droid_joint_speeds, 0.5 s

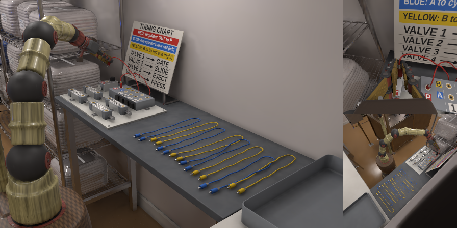R joints -56 21 25 57 -50 43 68, 627 630 179, 77 21 -60, 26 -97 1, 12. Torso joints 42. Camera -170 -1027 635, 54 75 -39, 81 -59 0

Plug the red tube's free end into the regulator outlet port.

[-0.07, 0.10, 0.21, -0.09, -0.44, -0.02, 0.54, 0.95, 0.000]
